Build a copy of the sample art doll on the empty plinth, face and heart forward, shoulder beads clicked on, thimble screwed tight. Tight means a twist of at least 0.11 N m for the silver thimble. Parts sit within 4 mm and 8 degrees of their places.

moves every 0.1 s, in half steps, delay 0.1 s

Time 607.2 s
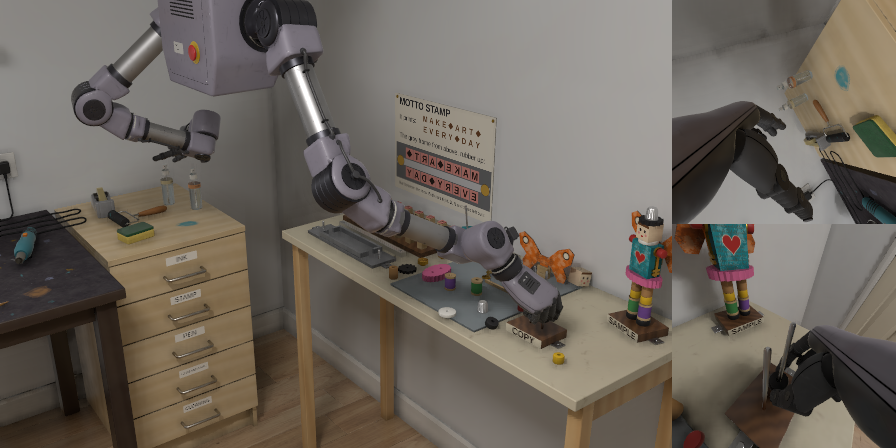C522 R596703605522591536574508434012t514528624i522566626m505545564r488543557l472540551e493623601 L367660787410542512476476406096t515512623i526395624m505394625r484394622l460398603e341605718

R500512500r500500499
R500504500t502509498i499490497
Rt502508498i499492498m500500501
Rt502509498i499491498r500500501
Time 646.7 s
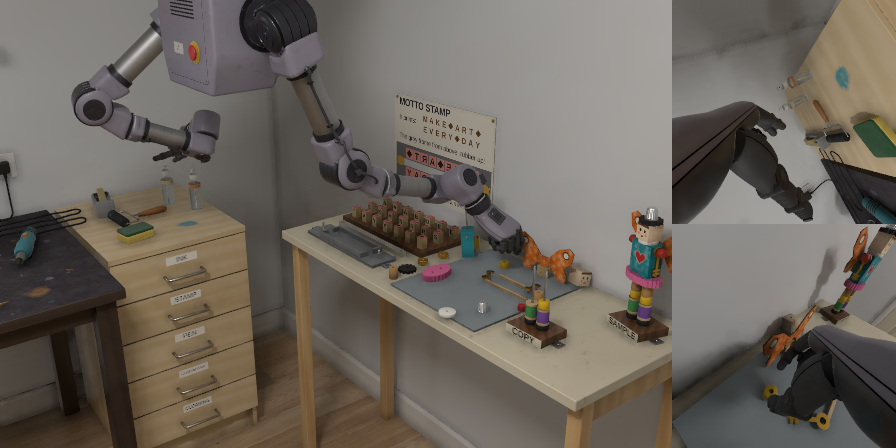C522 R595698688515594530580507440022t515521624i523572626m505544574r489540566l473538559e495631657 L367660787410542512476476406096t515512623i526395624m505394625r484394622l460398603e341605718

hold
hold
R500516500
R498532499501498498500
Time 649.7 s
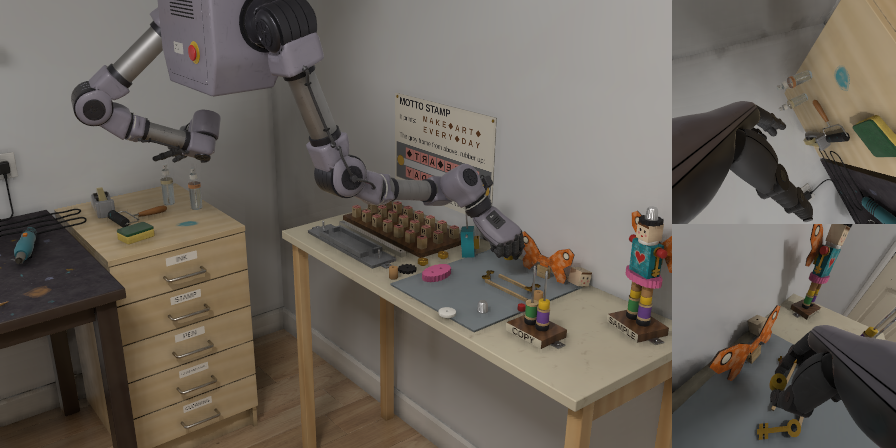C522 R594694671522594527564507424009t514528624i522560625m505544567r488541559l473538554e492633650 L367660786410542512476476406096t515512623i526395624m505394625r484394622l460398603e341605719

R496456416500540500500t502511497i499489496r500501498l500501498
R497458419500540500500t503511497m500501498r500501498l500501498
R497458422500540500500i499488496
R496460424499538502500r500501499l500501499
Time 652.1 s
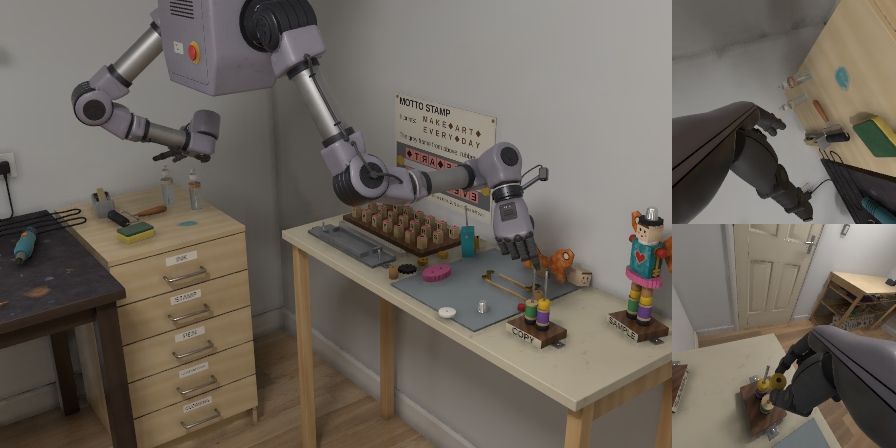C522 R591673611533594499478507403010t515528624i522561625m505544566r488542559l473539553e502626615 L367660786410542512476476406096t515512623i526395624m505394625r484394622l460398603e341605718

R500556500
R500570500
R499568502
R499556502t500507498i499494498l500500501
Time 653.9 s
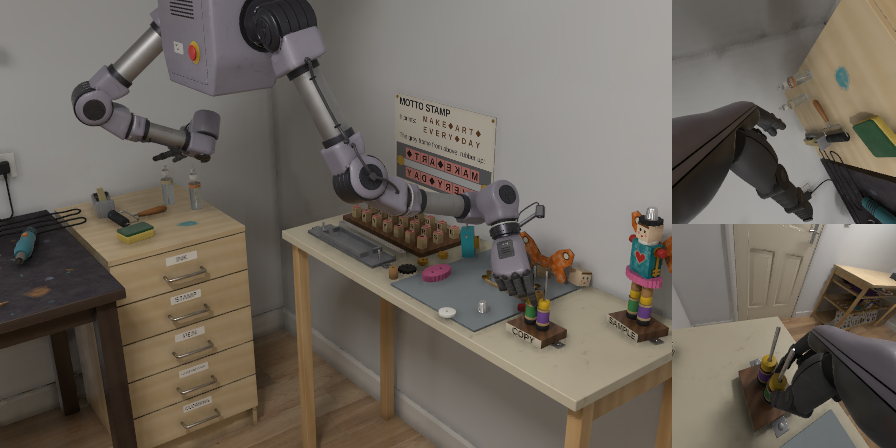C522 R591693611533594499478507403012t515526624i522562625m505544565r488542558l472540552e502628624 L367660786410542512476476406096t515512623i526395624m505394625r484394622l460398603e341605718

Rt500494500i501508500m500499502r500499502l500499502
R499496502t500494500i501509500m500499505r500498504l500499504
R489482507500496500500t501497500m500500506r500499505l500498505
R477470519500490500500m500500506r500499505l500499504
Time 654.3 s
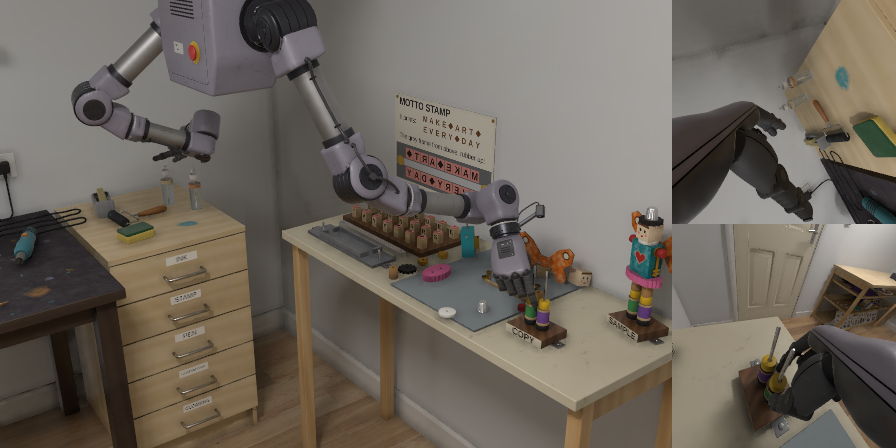C522 R591693612534594499478507403020t515521624i522569626m505543568r488541560l473539554e502628624 L367660786410542512476476406096t515512623i526395624m505394625r484394622l460398603e341605718

R469480540499480502500t500501500l500499503
R467498560500470504500l500500502
R470508566500466504500m500500501r500500501
R476510565500464504500
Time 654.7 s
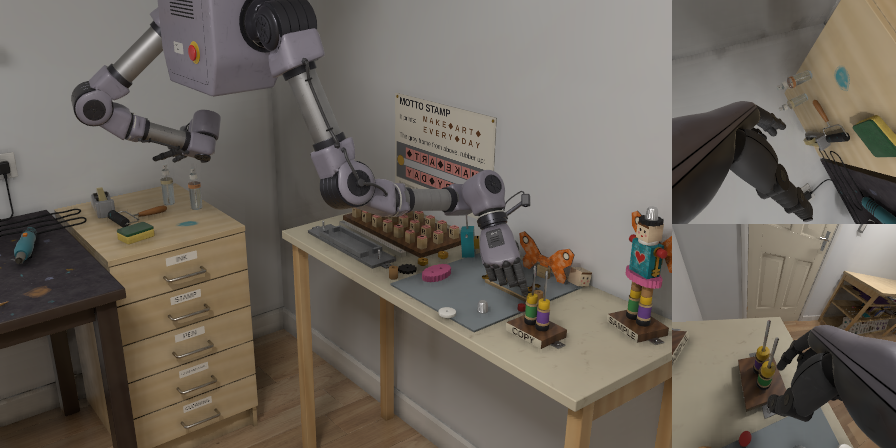C522 R586689619532595503491506401022t515521624i523572625m505543574r489540565l473538559e494631622 L367660787410542512476476406096t515512623i526395624m505394625r484394622l460398603e341605718

R495512560500464504500
R513514556500462504500
R537514543499464502500
R554516534499464502500
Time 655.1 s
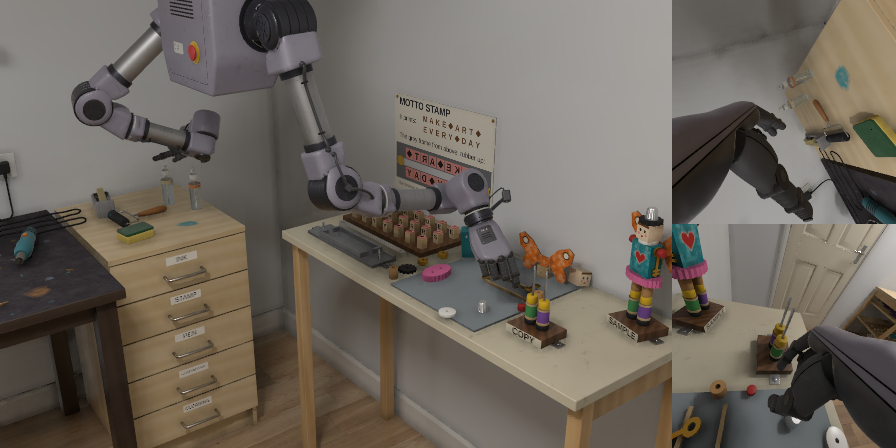C522 R584691632527596510517505402021t515521624i523572625m505543574r489540566l473538559e489633627 L367660787410542512476476406096t515512623i526395624m505394625r484394622l460398603e341605718

R567516523498464503500
R570514516498468503500
R565514513499474502500
R548510510500484500500
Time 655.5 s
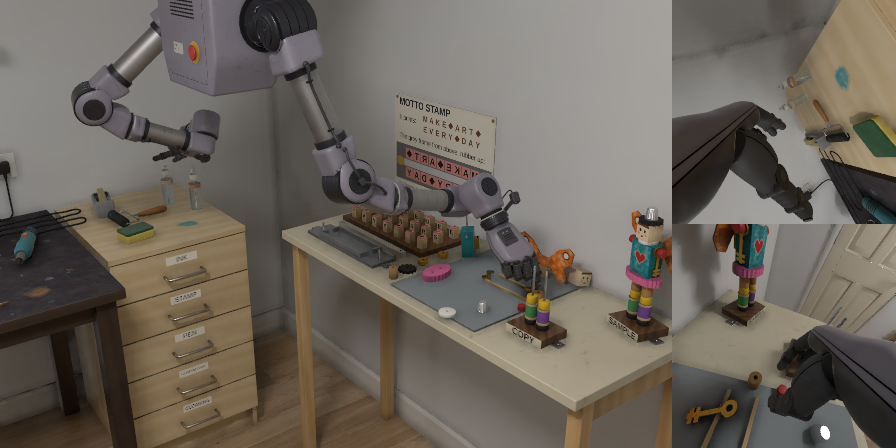C522 R597695638521597515541505409021t515521624i523572625m505543574r489540566l473538559e498631633 L367660786410542512476476406096t515512623i526395624m505394625r484394622l460398603e341605718

R526506504500492500500
hold
R501500498
hold
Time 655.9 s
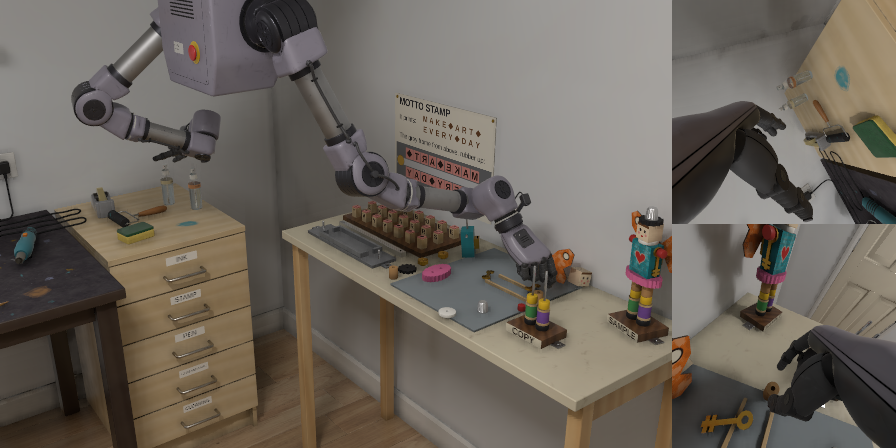C522 R603696639520597516548505412021t515521624i523572625m505543574r489540566l473538559e504629635 L367660786410542512476476406096t515512623i526395624m505394625r484394622l460398603e341605718

R502502501
R502516501
R499532502
R499538502503500499500
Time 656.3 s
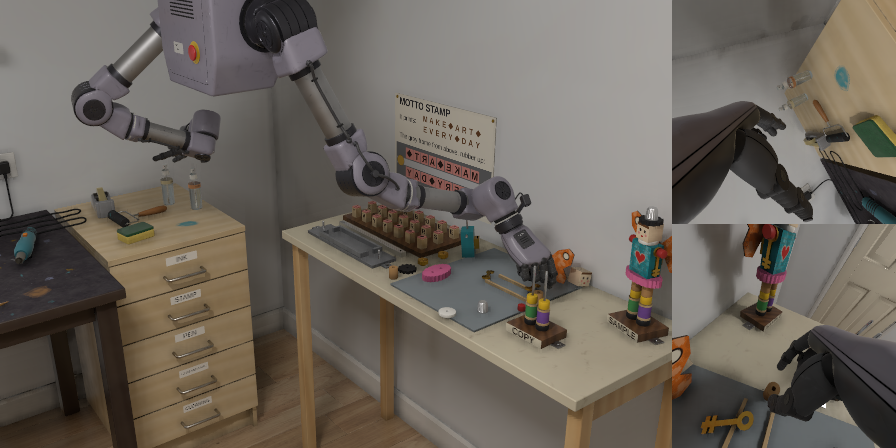C522 R603697639520597516548505412021t515521624i523572625m505543574r489540566l473538559e504629636 L367660786410542512476476406096t515512623i526395624m505394625r484394622l460398603e341605718

R500536500
R500528500
R500522500
R500512500
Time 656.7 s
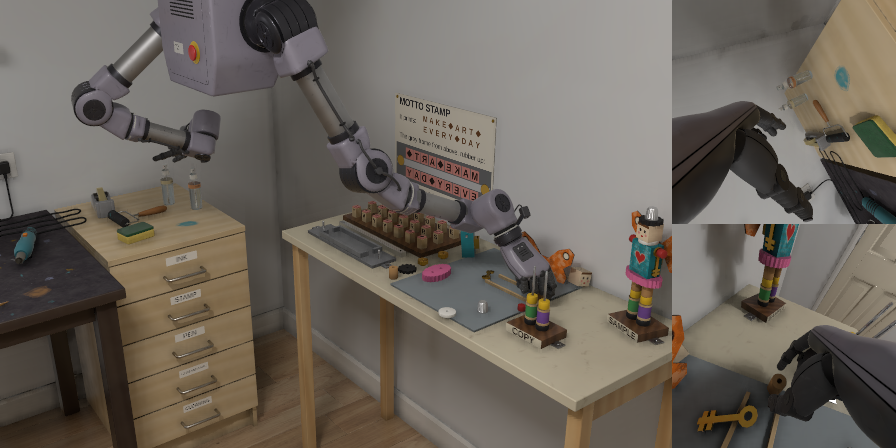C522 R603705640520596517548506412021t515521624i523572625m505543574r489540566l473538559e507628640 L367660787410542512476476406096t515512623i526395624m505394625r484394622l460398603e341605718

hold
hold
Rt500502500i500499500
R498500499t500505500i499496500
hold
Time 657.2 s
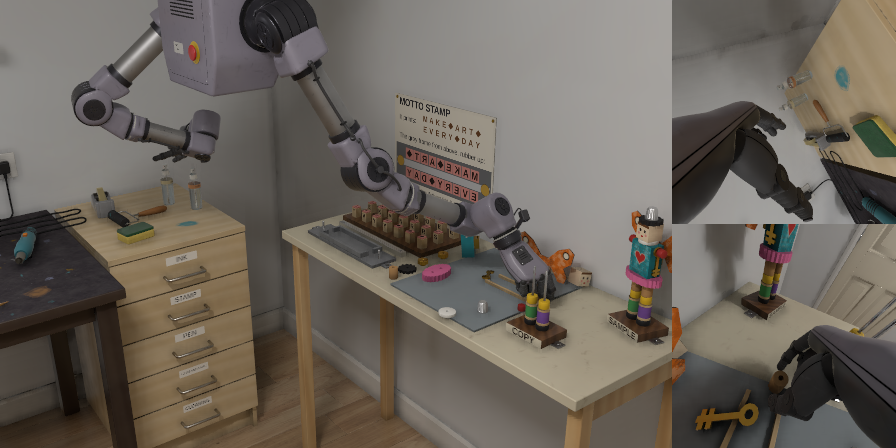C522 R603706640520596517548506412019t515523624i523570625m505543574r489540566l473538559e507628640 L367660786410542512476476406096t515512623i526395624m505394625r484394622l460398603e341605718

Rt500504500i500496500
Rt500504500i500496500
Rt500504500i500496500
Rt500504500i500496500
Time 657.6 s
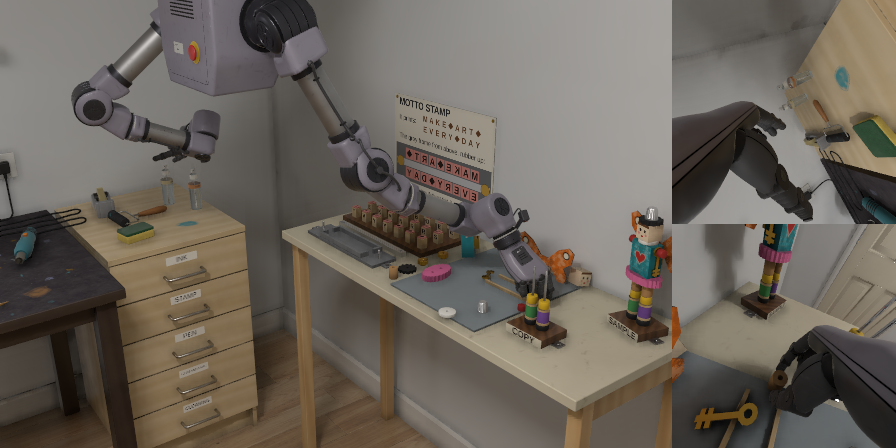C522 R603706639520596517548506412011t515528624i522565625m505543574r489540566l473538559e506628640 L367660786410542512476476406096t515512623i526395624m505394625r484394622l460398603e341605718

Rt500504500i500496500
Rt500499500i500499500
R501494498t501504499i500496499m500500499
R501470498497498501500t501508497i499492497m500500497r500500497l500500498
R500442496497496501500t501512497i499490497
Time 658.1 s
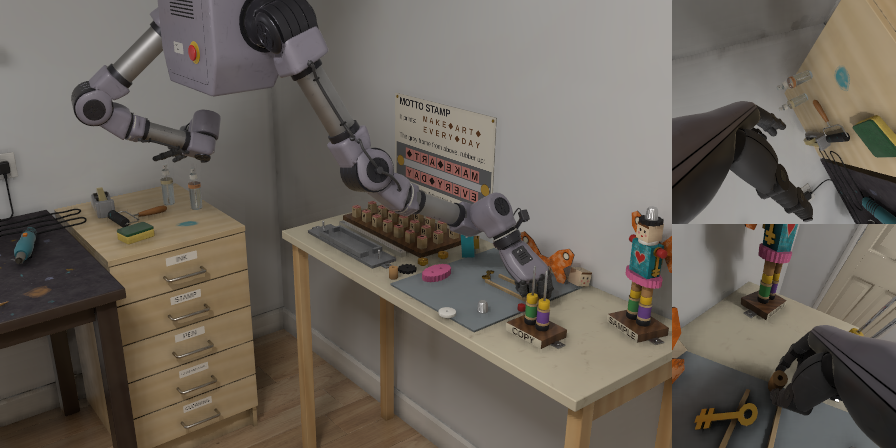C522 R603706639520596517548506412009t515529624i522563626m505543574r489540566l473538559e506628639 L367660787410542512476476406096t515512623i526395624m505394625r484394622l460398603e341605718

R498416483499488502500i499490497m500500497r500500497l500500497
R495402465500478500500i499490497m500500497r500500497
R493398449500470500500m500500497l500500498
R491400441500464500500m500500497r500500497l500500498
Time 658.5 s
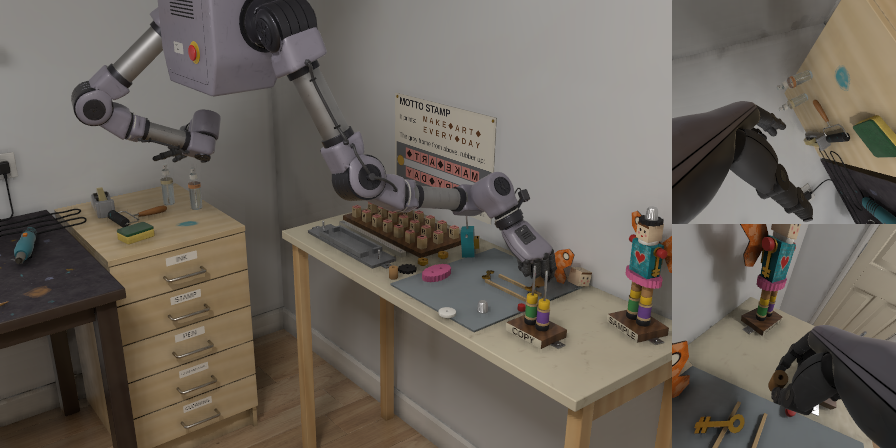C522 R603690636519597518555505417007t514531624i522562625m505543570r489540562l473538556e501629628 L367660787410542512476476406096t515512623i526395624m505394625r484394622l460398603e341605719

R490404434500462500500m500500497r500501497l500500498
R488416426500462500500
R485440412501464503500t503510497m500500497r500501498l500501498
R484466400501468503500
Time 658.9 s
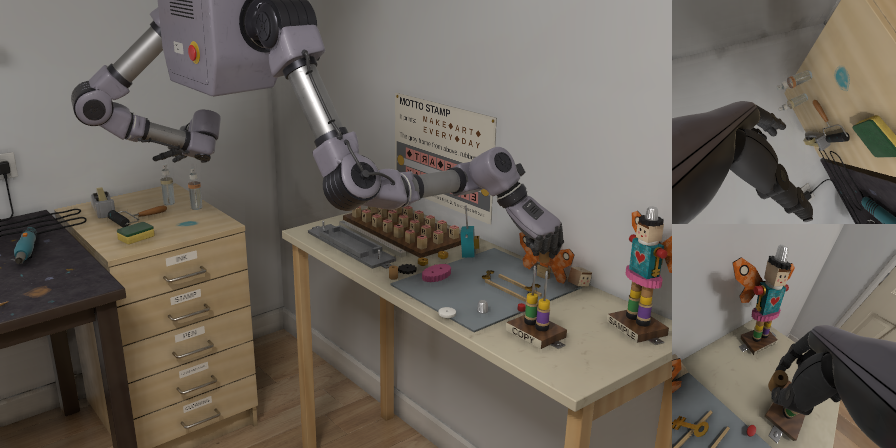C522 R600669621514597522577504436007t514531624i522562625m505544566r488541558l473538554e497615591 L367660787410542512476476406096t515512623i526395624m505394625r484394622l460398603e341605719

R486490413502478501500m500501498r500501498l500501498
R490502438502486501500
R493504465
R499500486500498500500m500501499r500501499l500501499
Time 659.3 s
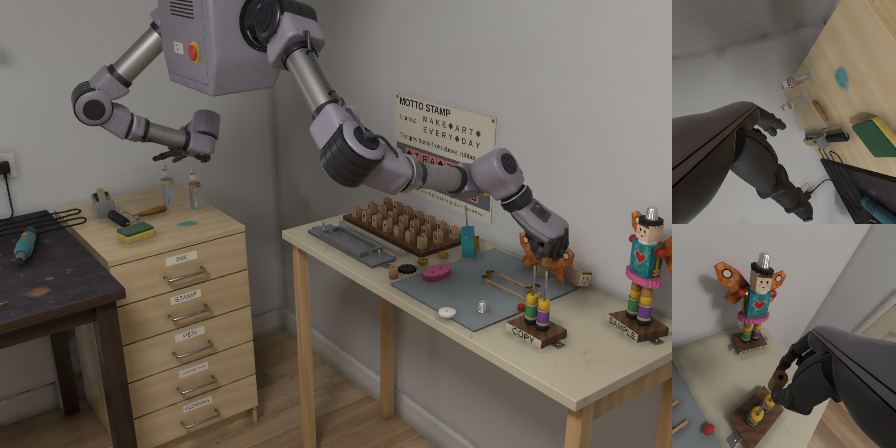C522 R597667605509597524585505448007t515531624i522562625m505544564r488542556l473539552e497598575 L367660786410542512476476406096t515512623i526395624m505394625r484394622l460398603e341605719

hold
hold
R500506500
R500512500502500501500
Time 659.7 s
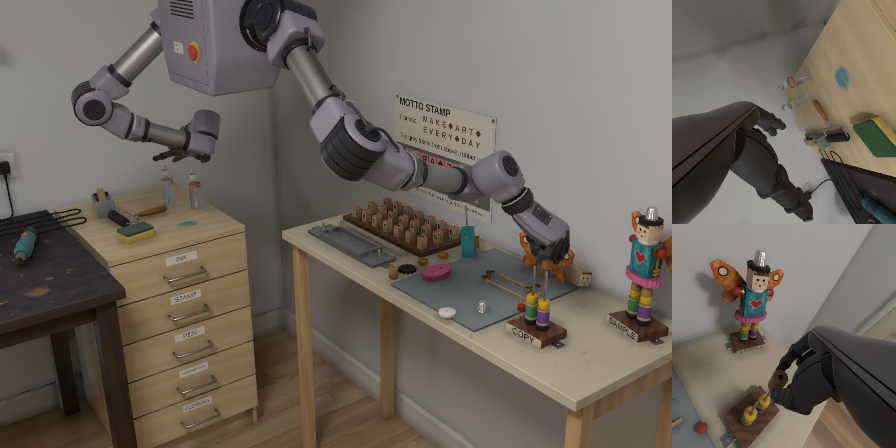C522 R597667604509597524585505448008t515531624i522562625m505545563r488543555l472540551e497597574 L367660787410542512476476406096t515512623i526395624m505394625r484394622l460398603e341605718

R499518502
R500524500
R500540500
R500554500
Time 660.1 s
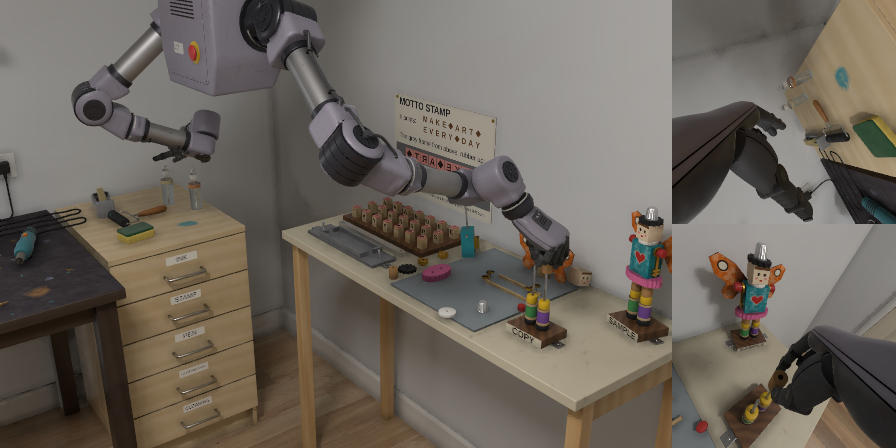C522 R597670604508597524585506448008t515531624i522562625m505545563r488543555l472540551e496601577 L367660786410542512476476406096t515512623i526395624m505394625r484394622l460398603e341605718

R499564502
R499562502
R500544500
R500530500
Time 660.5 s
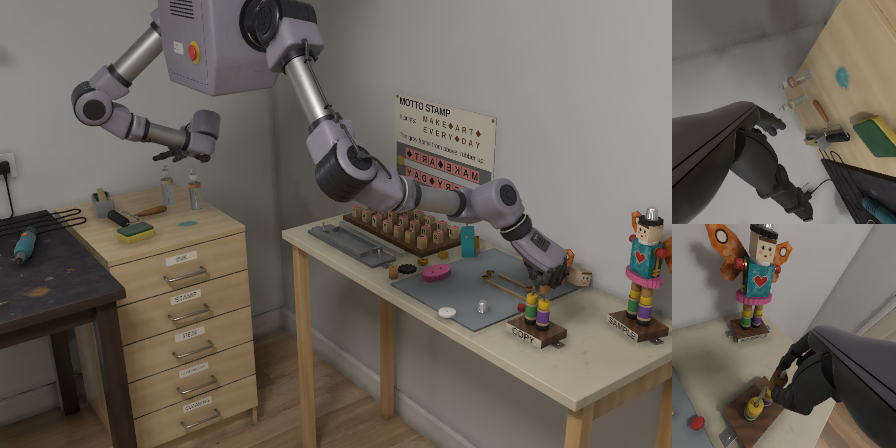C522 R597682604508597525585506448008t515531624i522562625m505545563r488543555l472540551e494612586 L367660787410542512476476406096t515512623i526395624m505394625r484394622l460398603e341605718

R500514500
hold
hold
Rt501505499i500495499
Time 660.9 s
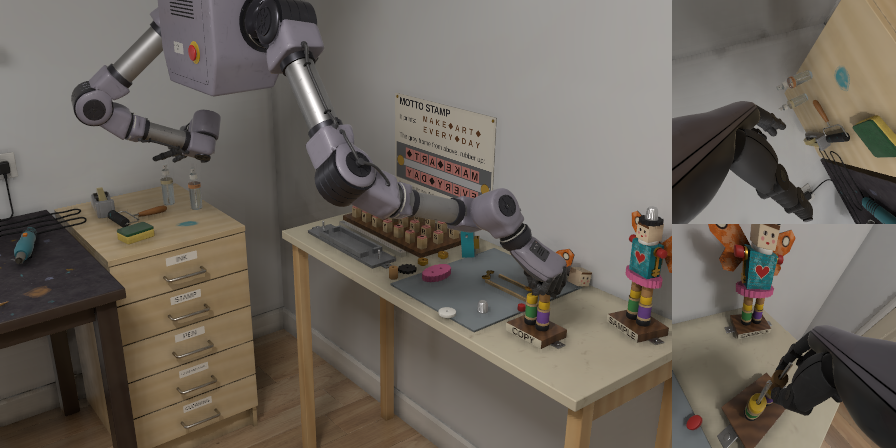C522 R597686604509597524585505448008t515531624i522562625m505545563r488543555l472540551e494614589 L367660786410542512476476406096t515512623i526395624m505394625r484394622l460398603e341605718

Rt499500500i500499500
Rt500499500i500501500
hold
R501500498t501499500i500501500
Ri500501500
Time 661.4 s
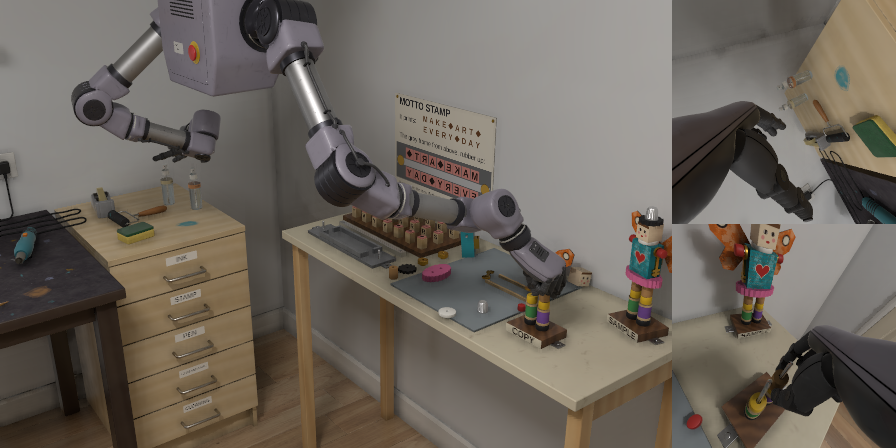C522 R597686604509597524585506448010t514529624i522564626m505545563r488543555l472540551e494615589 L367660786410542512476476406096t515512623i526395624m505394625r484394622l460398603e341605718

Rt500495500i500505500m500500501r500500501
R498494499t500493500i501507500m500499505r500498505l500499504
R497472494t500493500m500500506r500499505
R494446490m500500506r500499505l500499504
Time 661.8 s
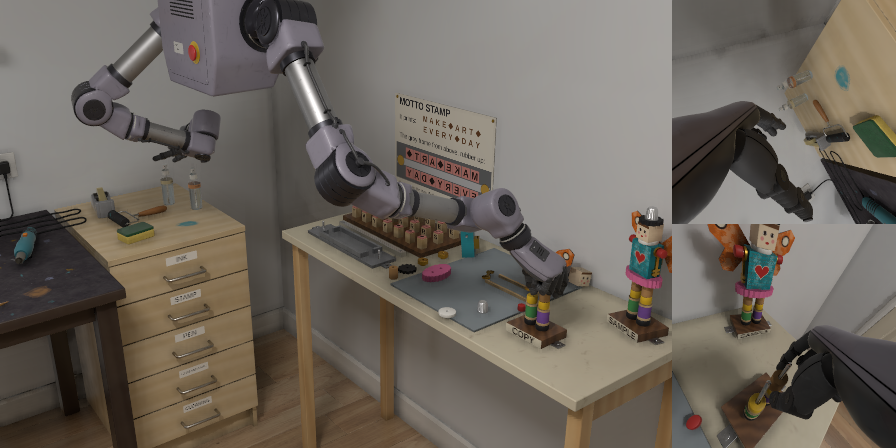C522 R596686604509597524585506448018t515524624i523570626m505545566r488542558l472539553e494614588 L367660787410542512476476406096t515512623i526395624m505394625r484394622l460398603e341605718

R487422499501494498500m500500505r500499505l500499504
R476418521500488500500m500499505r500499505l500499504
R467448560502480501500r500499504l500499504
R462482592502474501500m500499502
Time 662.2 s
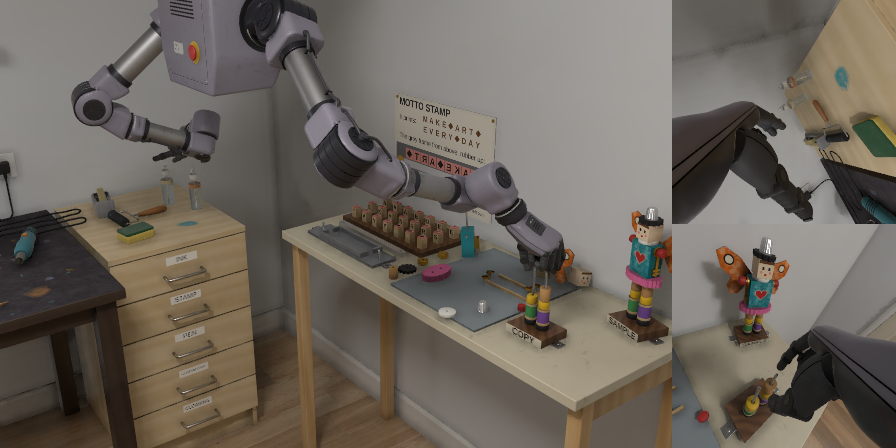C522 R593671606508597524588505453022t515521624i523571626m505544573r489541565l473538558e494601576 L367660786410542512476476406096t515512623i526395624m505394625r484394622l460398603e341605719

R458508607502470501500
R461516609500468500500
R464518609500466500500
R463518606500464500500
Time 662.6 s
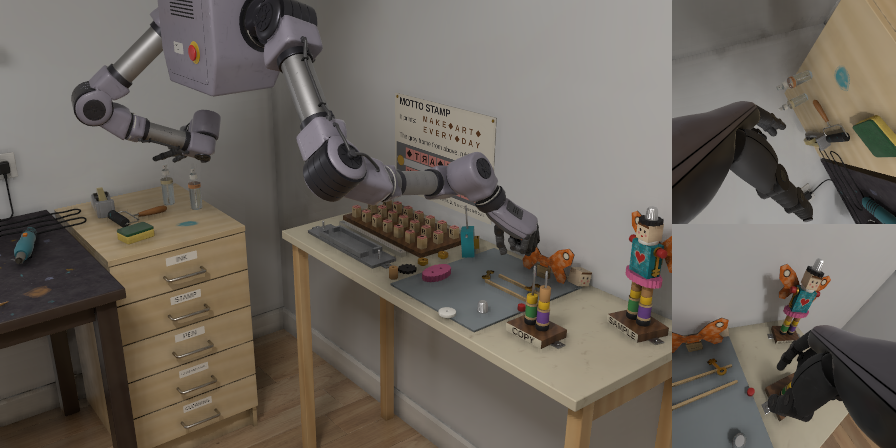C522 R584672630502597526597505476021t515521624i523571626m505543574r489540566l473538560e487613584 L367660787410542512476476406096t515512623i526395624m505394625r484394622l460398603e341605718

R458520603500462500500
R451524599502462501500
R440528590502462501500
R431530582500462500500
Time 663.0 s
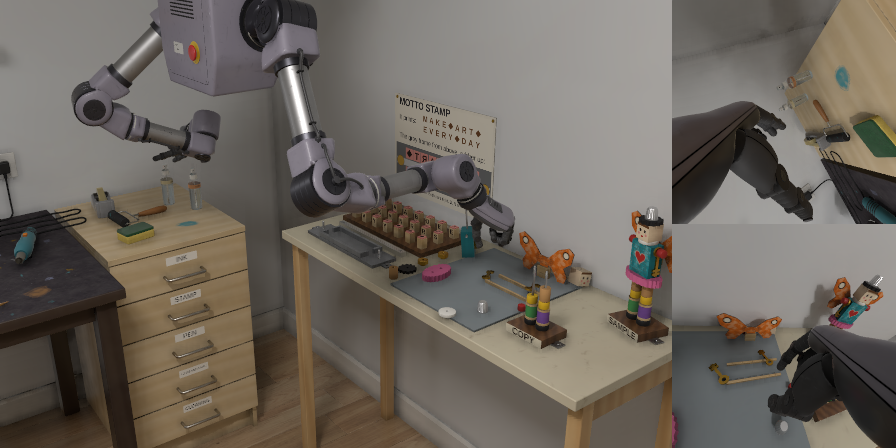C522 R575676649496597526600505499021t515521624i523571626m505543574r489540566l473538560e482622595 L367660787410542512476476406096t515512623i526395624m505394625r484394622l460398603e341605718

R421536572500462500500
R416538564502462501500
R411540557502464501500
R411538552500466500500
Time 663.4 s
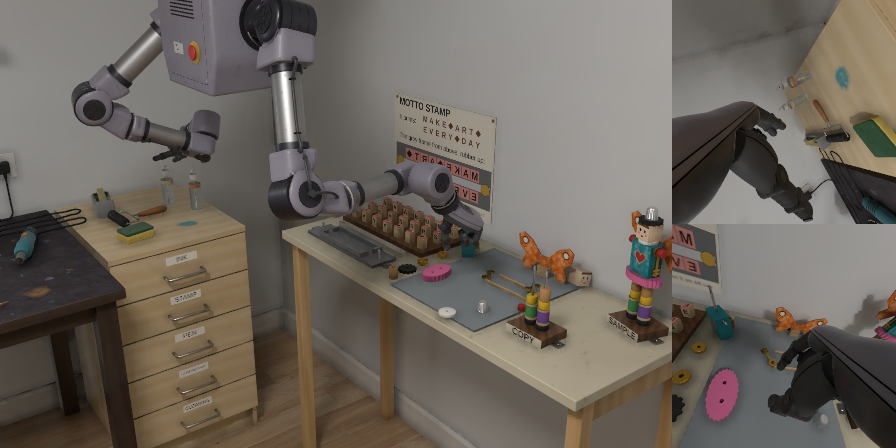C522 R556685665488597523596505529021t515521624i523571626m505543574r489540566l473538560e467631608 L367660786410542512476476406096t515512623i526395624m505394625r484394622l460398603e341605718

R407542552500466500500
R408540553502468501500
R408540553502472501500
R412536550500476500500
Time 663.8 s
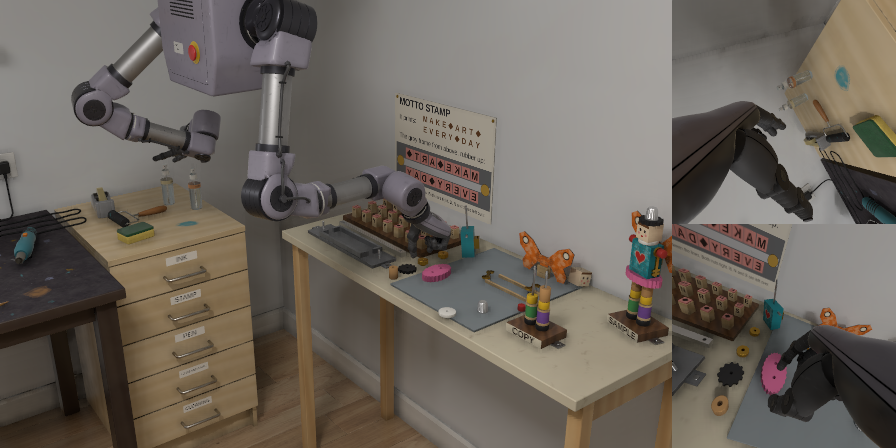C522 R539692674484597520588504548021t515521624i523571626m505543574r489540566l473538560e456633616 L367660786410542512476476406096t515512623i526395624m505394625r484394622l460398603e341605718

R430530540499482502500
R450522529501490503500
R476512514502496501500
hold
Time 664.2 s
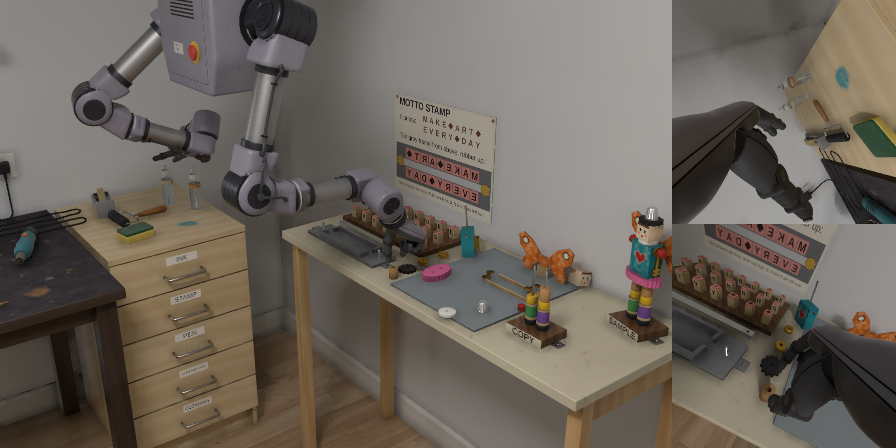C522 R526698682482597518582505557021t515521624i523571626m505543574r489540566l473538560e444633626 L367660787410542512476476406096t515512623i526395624m505394625r484394622l460398603e341605718

hold
hold
R498516499
R498532499497500501500
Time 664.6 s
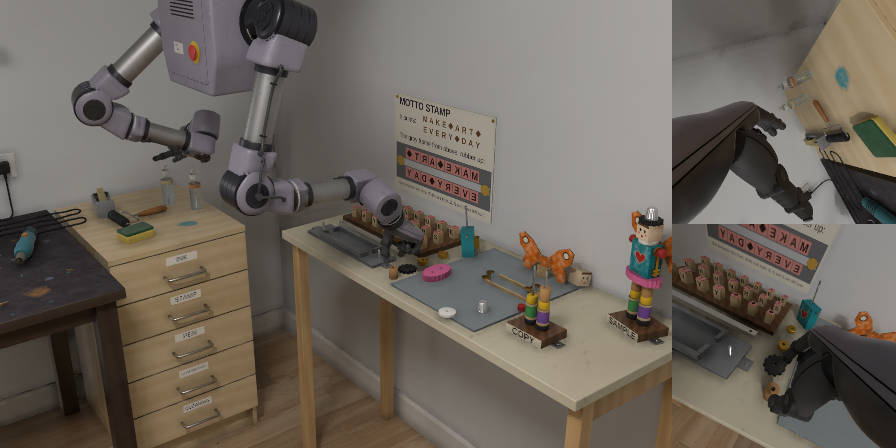C522 R525698682482597519582505557021t515521624i523571626m505543574r489540566l473538560e443633627 L367660786410542512476476406096t515512623i526395624m505394625r484394622l460398603e341605718

R500538500
R502534501
R498528499
R498520499
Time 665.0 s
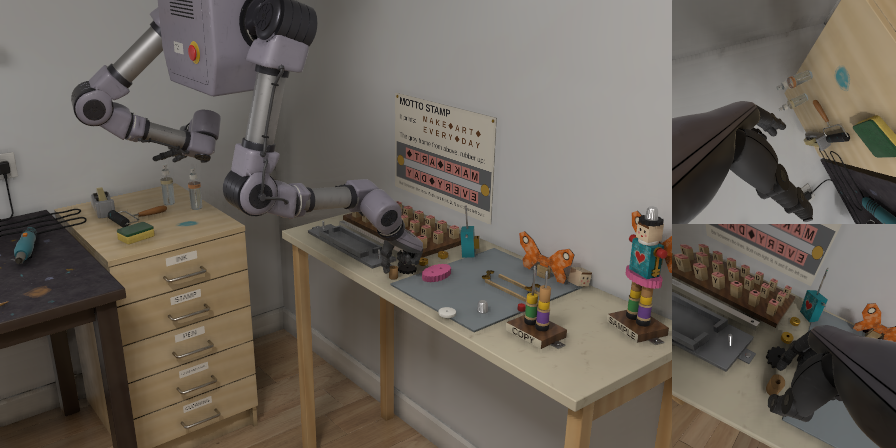C522 R525706682481597517582506557021t515521624i523571626m505543574r489540566l473538560e445633628 L367660786410542512476476406096t515512623i526395624m505394625r484394622l460398603e341605718

R500510500
hold
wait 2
Rt500503500i499496500
Rt500504500i499495500
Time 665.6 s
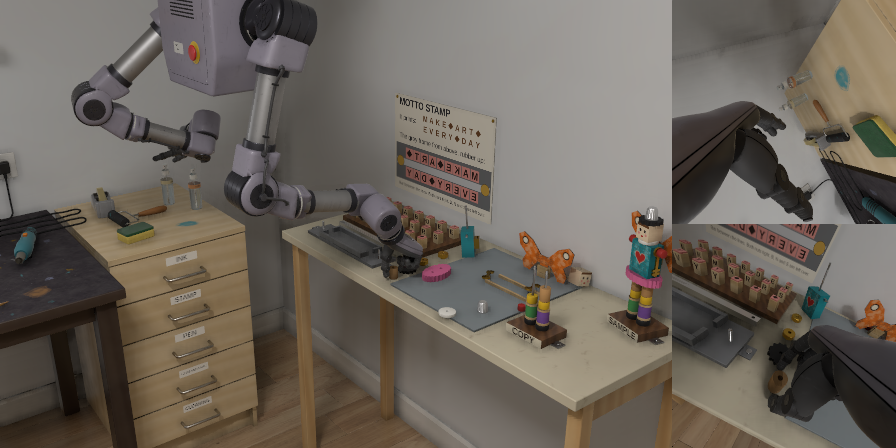C522 R525708682481597517582506557021t515521624i523571626m505543574r489540566l473538560e445634628 L367660786410542512476476406096t515512623i526395624m505394625r484394622l460398603e341605718

Rt500504500i499495500
Rt500504500i499494500
Rt500503500i499494500
Rt500503501i499494500
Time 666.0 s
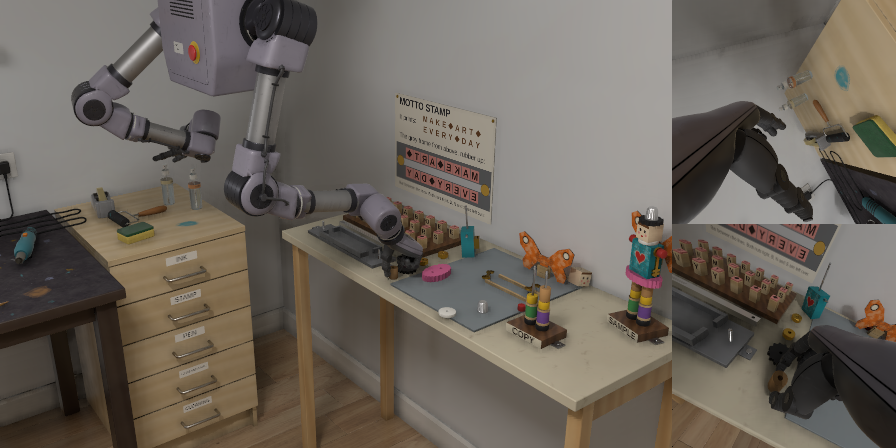C522 R525708682481597517582506557014t515526624i522565626m505543574r489540566l473538560e445634628 L367660786410542512476476406096t515512623i526395624m505394625r484394622l460398603e341605718

Rt500504500i499494499
Rt501500500i500498500
Rt501505498i500495498r500500499l500500499
R503496499t501509498i499491497m500500497r500500497l500500498
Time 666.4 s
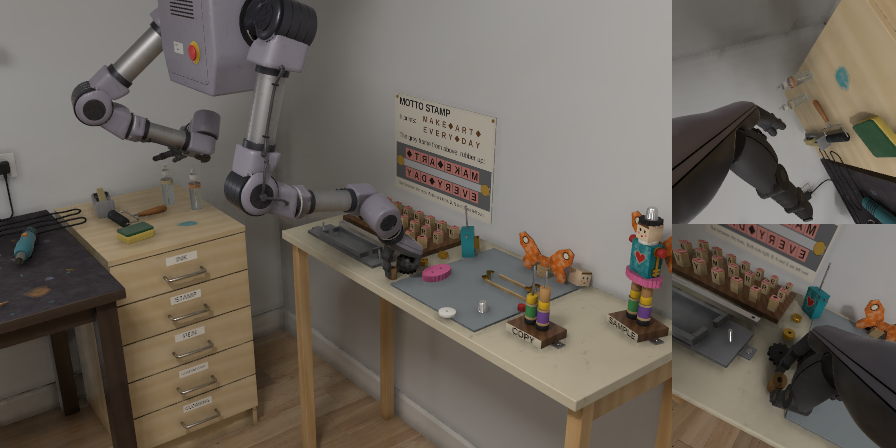C522 R525708682481597517582506557010t515527625i522561626m505543574r489540566l473538560e445634628 L367660786410542512476476406096t515512623i526395624m505394625r484394622l460398603e341605718

R509476493502498501500t501512497i499488496l500500497
R520454482i499489496m500500497r500500497
R542446457501494498500t502512497i499488496m500500497r500500497l500500498
R563446437500492500500m500500497l500500498
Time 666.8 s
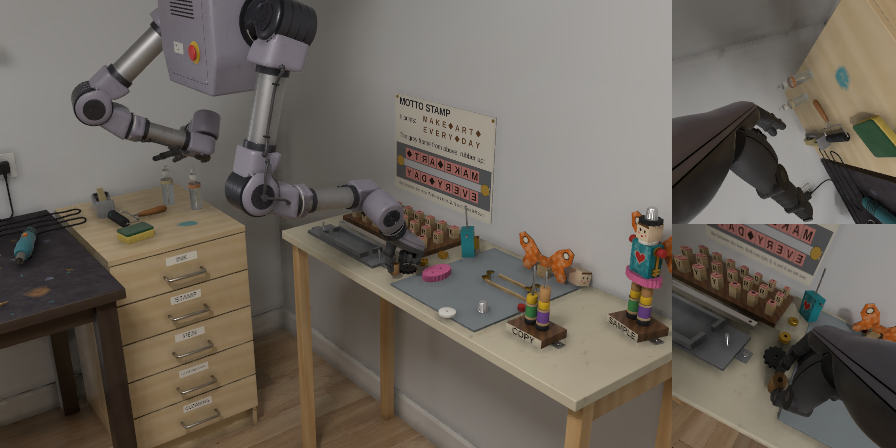C522 R527703680481597518581505558008t514528624i522559626m505543571r489540563l473538557e446633625 L367660787410542512476476406096t515512623i526395624m505394625r484394622l460398603e341605718

R572448424500492500500m500500497r500500497l500500498
R574450425500492500500
R572452424500490500500m500500497r500501497l500501498
R577448425500488500500
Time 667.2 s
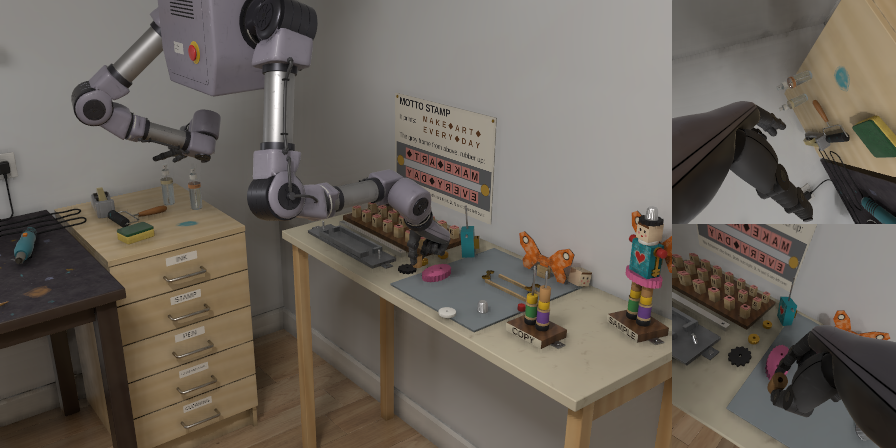C522 R541692666480597517578505562008t514528624i522559626m505543568r489540559l473538555e462629604 L367660786410542512476476406096t515512623i526395624m505394625r484394622l460398603e341605719

R576448422502488501500m500500497r500501498l500501498
R574450425502488501500
R572450424500490500500
R574450425500490500500m500501499r500501499l500501499
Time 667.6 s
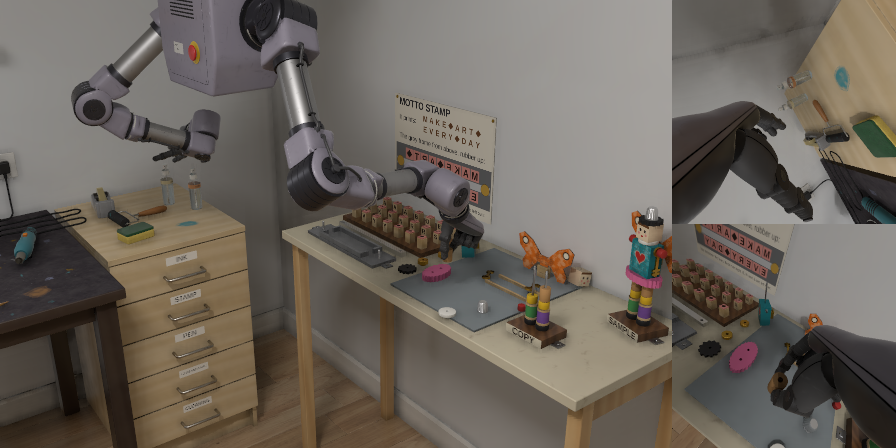C522 R556681650479596515572505569008t514528624i522559626m505544564r488541557l473539553e484612583 L367660786410543512476476406096t515512623i526395624m505394625r484394622l460398603e341605719

R572450424500488500500
R575450424500488500500
R575456424500490500500
R578464423500492500500
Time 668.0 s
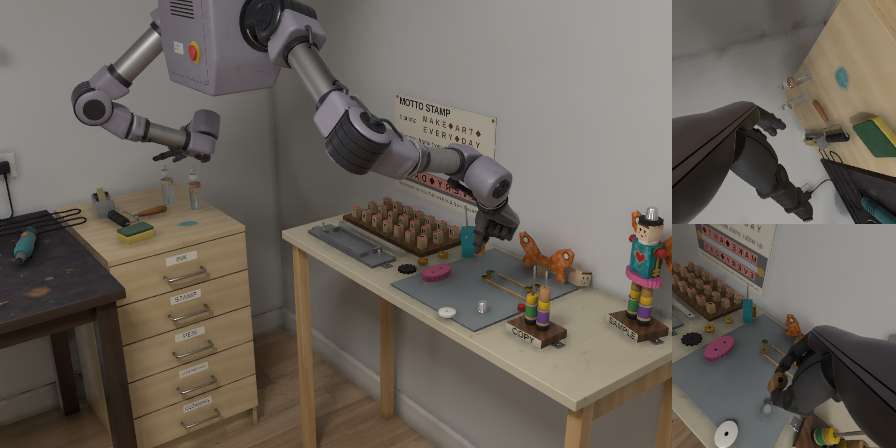C522 R572671634478597513566505575008t514528624i522559626m505544563r488542556l472540552e501592573 L367660786410542512476476406096t515512623i526395624m505394625r484394622l460398603e341605719

R578478423500492500500
R578492423500492500500
R563504437500494500500
R543510455
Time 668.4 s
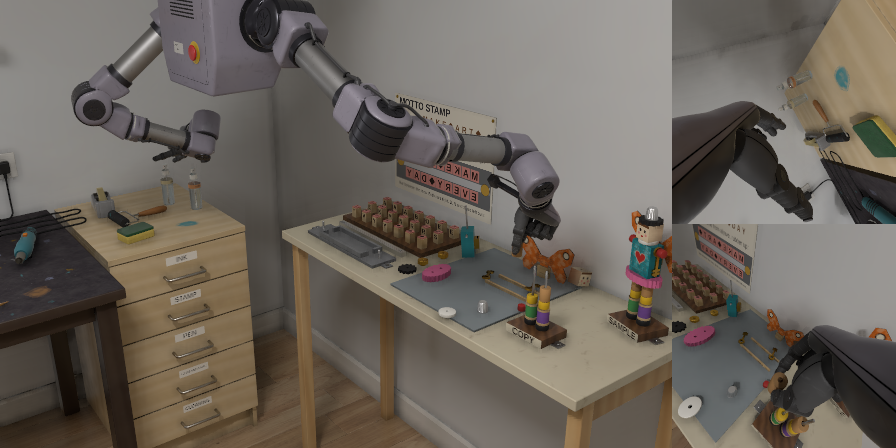C522 R588666617477597512562505579008t514528624i522559626m505544563r488542556l472540552e511591578 L367660786410542512476476406096t515512623i526395624m505394625r484394622l460398603e341605718

R521508475499498502500
hold
hold
R500502500498500499500
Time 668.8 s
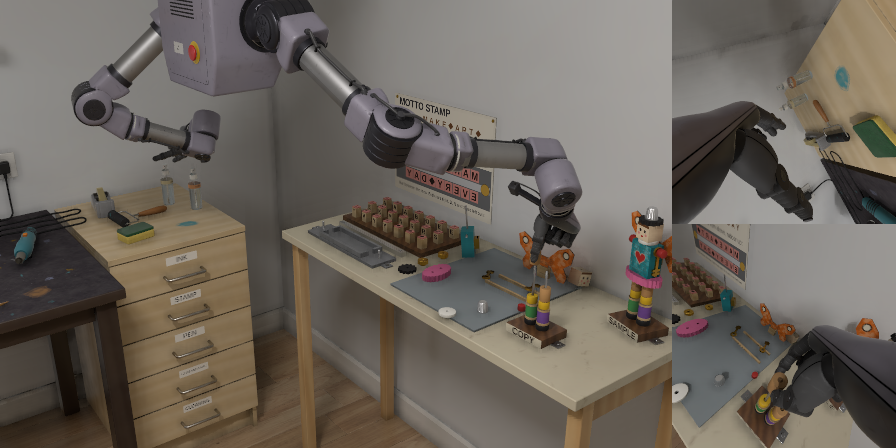C522 R594667611476596512560505580008t514528624i522559626m505544563r488542556l472540552e516595585 L367660787410542512476476406096t515512623i526395624m505394625r484394622l460398603e341605718

hold
R502502504498500499500
R504506505
R502512504
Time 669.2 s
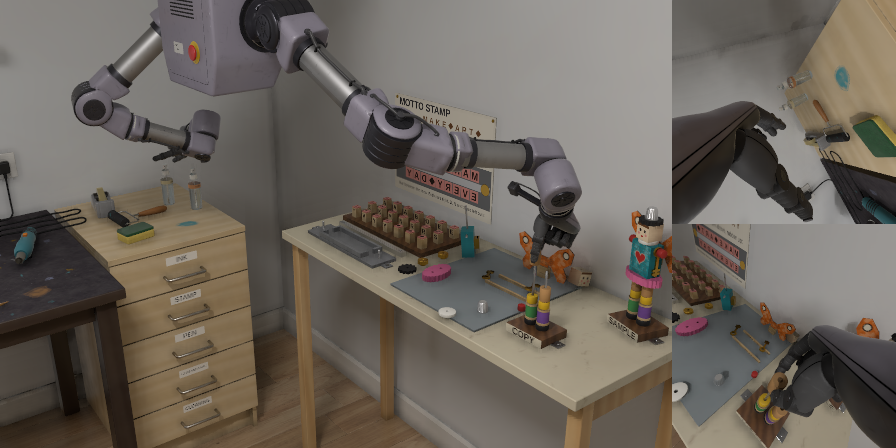C522 R594667611477597511560505580008t514528624i522559626m505544563r488542556l472540552e516595585 L367660786410542512476476406096t515512623i526395624m505394625r484394622l460398603e341605718

R499518502t504512497m500501499r500501500l500501499
R499524502
R500530500
R501544498
